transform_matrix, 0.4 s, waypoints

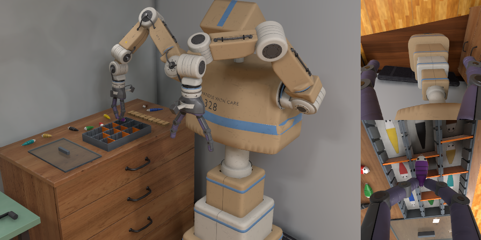R 74 -620 95, 7 -1 -100, 21 98 0, 6, tips 0 -11 146, 0 12 146. L 401 81 294, 0 0 -100, 0 -100 0, 126, tips 0 75 146, 0 -74 147. Base. Camera 1347 831 856, -71 -59 -38, -64 77 0
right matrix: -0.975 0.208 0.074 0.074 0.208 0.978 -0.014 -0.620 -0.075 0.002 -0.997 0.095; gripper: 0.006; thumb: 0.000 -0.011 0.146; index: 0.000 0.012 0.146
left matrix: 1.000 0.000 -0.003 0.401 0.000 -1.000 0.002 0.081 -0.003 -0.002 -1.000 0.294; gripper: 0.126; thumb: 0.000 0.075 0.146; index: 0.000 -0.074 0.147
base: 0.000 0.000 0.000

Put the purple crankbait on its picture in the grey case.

right matrix: -0.967 0.010 0.254 0.131 0.010 1.000 0.001 -0.611 -0.254 0.003 -0.967 0.081; gripper: 0.000; thumb: 0.000 -0.008 0.144; index: 0.000 0.007 0.144
left matrix: 1.000 0.000 -0.002 0.401 0.000 -1.000 0.001 0.081 -0.002 -0.001 -1.000 0.294
